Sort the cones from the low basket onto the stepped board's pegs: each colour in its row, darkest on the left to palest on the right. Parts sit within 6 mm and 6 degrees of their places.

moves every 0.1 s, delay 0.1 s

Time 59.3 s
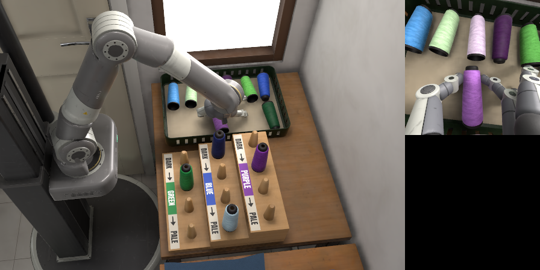C556 R517805487493587548598497521034t500469676i530611668m500527678r470603672e450678444

R500491500492500498500
R500481500484500497500t500504499i500502498m500493498r500502499
R499470501478500495500i500503497m500494499r500504498
R500465500474501494500i500505496r500506497
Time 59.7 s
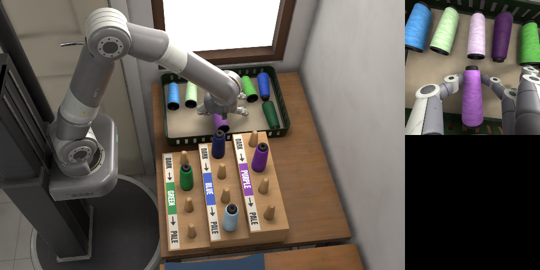C556 R517801487495592538598497521034t500469676i530611668m500527678r470603672e444676446

R501459499473501494500t500503499i500507495m500495499r500506496
R502453497474500495500i500508494r500506496
R503452495476501495500i500507494r500505497
R503460496480501495500i500505496r500504497
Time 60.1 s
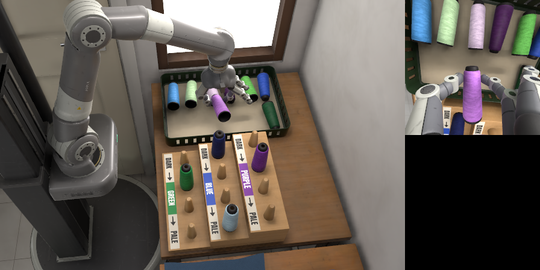C556 R517784486503600501598497522035t500469676i530613667m500527679r470609668e433673450

R502471497485500497500r500503498
R501483498490500499500
R501491499494500499500i500505496r500502499
hold
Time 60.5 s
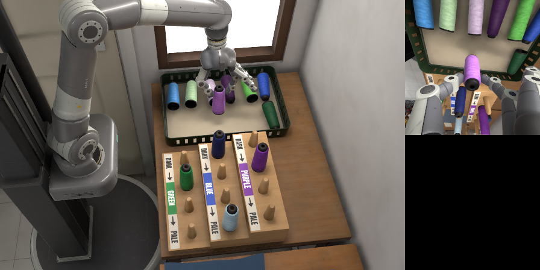C556 R518770484508597478598497521035t500469676i530616665m500527679r470614665e431673453

Rr500501499
hold
hold
R501487495
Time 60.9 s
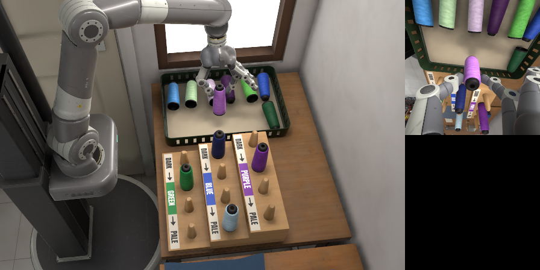C556 R518770483508597477598497521035t500469676i530618663m500527679r470615665e431674453

R504472490
R506457484i500501499r500499501
R507449481500500501500
R508444479
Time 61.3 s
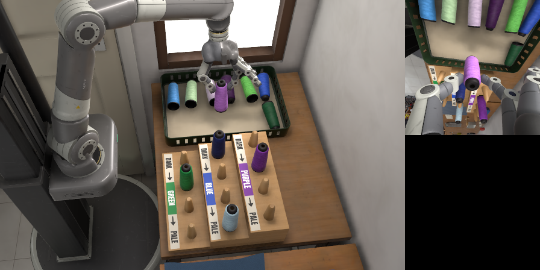C556 R520759479508597477598497522035t500469676i530618663m500527679r470615664e429672450

R509443478
R510444476
R511446473
R514453466
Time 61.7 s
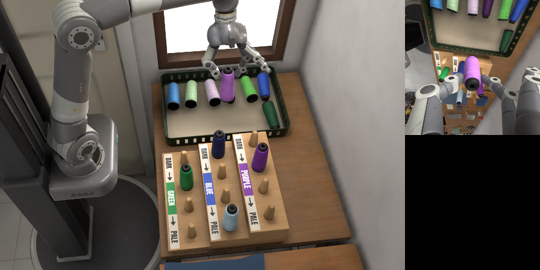C556 R524733470508597477598497522035t500469676i530616664m500527679r470614665e428671445

R518461458499500501500
R521474450
R523485445499501501500e517504500
R523493443e518505499
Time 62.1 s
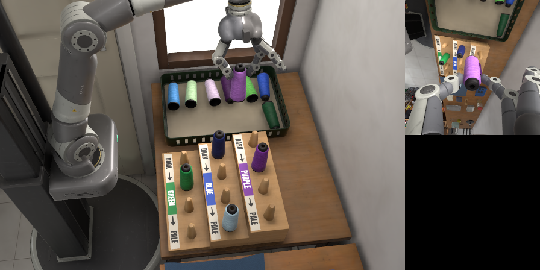C556 R531716452507597477598498522035t500469676i530616665m500527679r470614665e433672444

R523498443
R523501442
R523503443
R522513446
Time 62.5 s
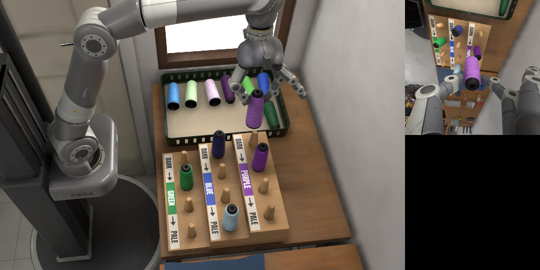C556 R542715423506597477598499521035t500469676i530616665m500527679r470614665e445676441

R520526451499500500500
R515540464
R509550479
R504548491
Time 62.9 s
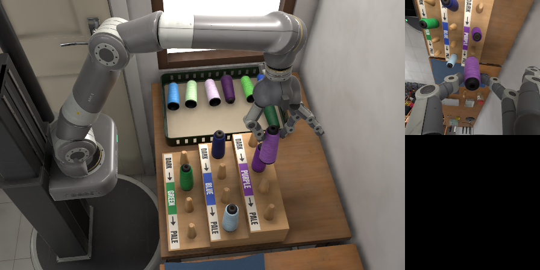C556 R550729403505597476598500521035t500469676i530616665m500527679r470614665e451678438

R501539498
R500525502500499500500
R499513502
R500506501
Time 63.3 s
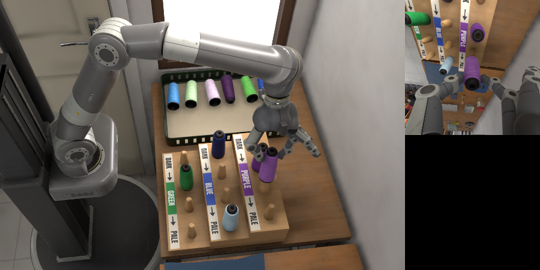C556 R551743402505597476598500522035t500469676i530616665m500527679r470614665e451678438

hold
hold
hold
R500507497505500499500t500504499i500502498m500492498r500499500
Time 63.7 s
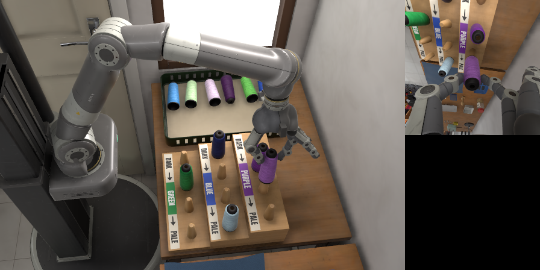C556 R551744402505597476598500522035t500469676i530616665m500527679r470614665e450678438

R501516494509500499500t500505499i500501499m500491497r500496503
R501524492508500499500i500499500r500494504
R501530495505500500500i500499500r500493505
R500530498r500494504
